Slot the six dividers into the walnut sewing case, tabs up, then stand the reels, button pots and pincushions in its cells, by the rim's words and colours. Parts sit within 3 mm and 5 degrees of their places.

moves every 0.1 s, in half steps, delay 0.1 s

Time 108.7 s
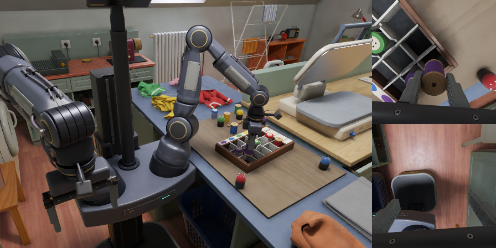C530 R453617351500600500416500446110e397552405 L578656481501600500485500401036e517551497

hold
hold
L497520501
L497540501
L497548501
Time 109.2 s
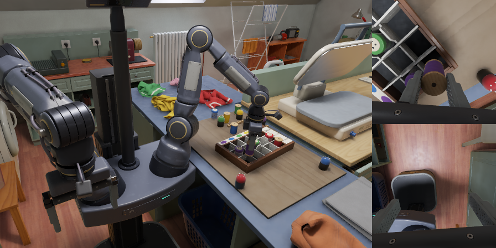C530 R453617351500600500416500446110e397552405 L578658481501600500485500401036e518551497

L499546502500500500500
L497540501
L498532499
L498522499
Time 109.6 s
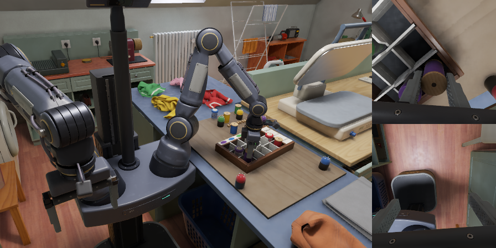C530 R453617351500600500416500446110e397552405 L578668482500600500485500401036e526552494

L499512502500500500510
L499504502500500500507
hold
hold
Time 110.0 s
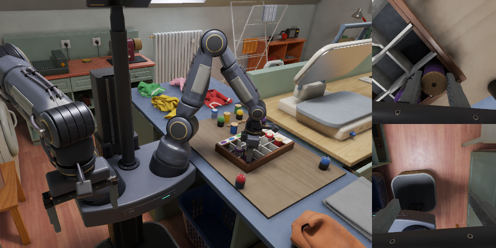C530 R453617351500600500416500446110e397552405 L578671481500600500485500401036e529552492

hold
hold
hold
hold
L497478501
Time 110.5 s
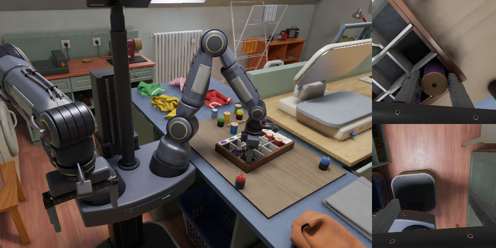C530 R453617351500600500416500446110e397552405 L578671481500600500485500401043e529552492

L497458497
L488448474
L476452449
L467468428
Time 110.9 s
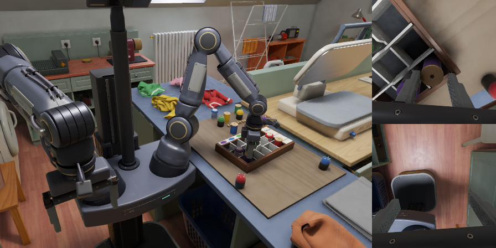C530 R453617351500600500416500446110e397552405 L577664479500600500485500401043e523551495

L462486413500500500511
L463498410
L465504417499500502500
L469508429
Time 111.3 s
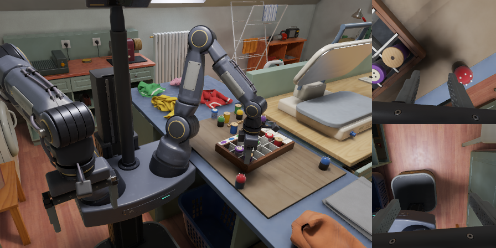C530 R453617351500600500416500446110e397552405 L570660461501600501485501401043e521551497

L475512446
L485514467
L491512484
L496508494
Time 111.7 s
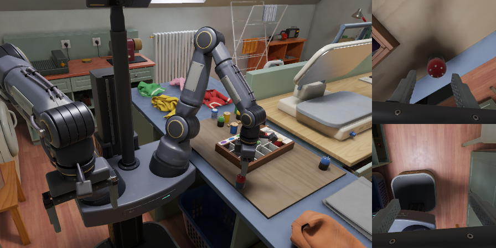C530 R453617350500600500416500446110e397552405 L565662449500600501485501401054e527552494

hold
hold
hold
L499514502
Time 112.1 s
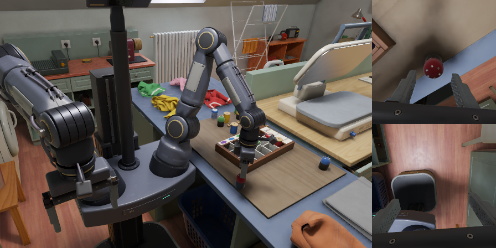C530 R453617351500600500416500446110e397552405 L564664448500600500485500401054e528552493

L499532504
L499538504
L499534502
L499526502
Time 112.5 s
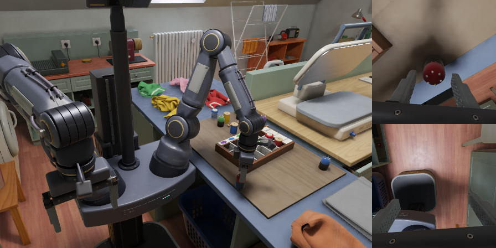C530 R453617350500600500416500446110e397552405 L564670449500600500485500401054e532553491

L499516502
L499506502
hold
hold
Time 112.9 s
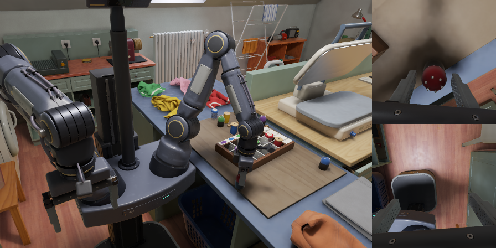C530 R453617350500600500416500446110e397552405 L564673449500600500485500401054e535554488

L498498499500500500477
hold
L499500502
hold
hold
